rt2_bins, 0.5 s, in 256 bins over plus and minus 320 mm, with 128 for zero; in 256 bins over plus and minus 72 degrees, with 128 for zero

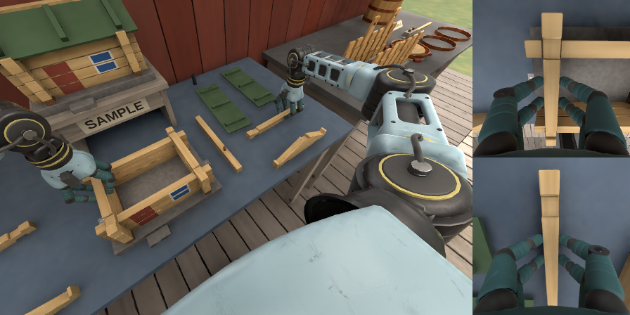R 480 -552 824, 0 0 -100, -100 -2 0, 20, tips 18 -18 130, 19 17 130, -19 18 130, -19 -18 130. L 480 122 911, 0 0 -100, 1 -100 0, 21, tips 19 19 130, 19 -18 131, -19 -18 130, -19 19 130. Base. Camera 113 -43 1337, 47 -33 -82, -57 -82 0

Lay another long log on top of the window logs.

0 128 128 132 128 128 128 255 128 138 122 128 112 117 128 112 117 128 144 117 128 128 131 128 128 128 176 128 130 128 128 126 128 128 126 128 128 130 128 128 128 128
